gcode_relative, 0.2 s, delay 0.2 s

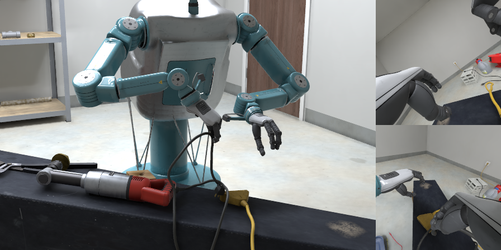R 545 -87 609, -28 38 -88, 95 21 -21, 0, tips 13 39 125, 20 41 122, 3 52 127. L 623 66 566, 56 -11 -82, -83 -6 -56, 50, tips 15 -15 124, 21 -79 126, 4 -79 125. Camera 1962 -900 1101, -86 43 -27, 45 89 0

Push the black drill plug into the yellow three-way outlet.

T2 G91 G1 X0.0 Y0.0 Z0.0 A0.0 B0.0 C0.0 S50.0
